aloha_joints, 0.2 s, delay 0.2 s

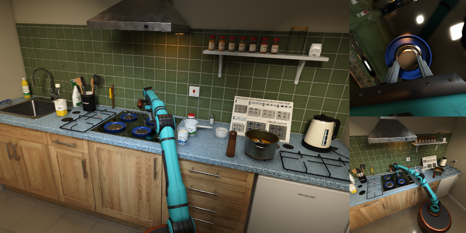R joints -53 35 53 -8 98 -48, 631 700 26, 3 -18 -98, -98 -17 0, 46. Base. Camera -705 -473 720, 76 54 -36, 59 -81 3
[-0.920, 0.610, 0.931, -0.135, 1.714, -0.836, 0.42, 0.000, 0.000, 0.000]

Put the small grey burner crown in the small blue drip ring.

[-0.919, 0.609, 0.953, -0.133, 1.694, -0.835, 0.51, 0.000, 0.000, 0.000]
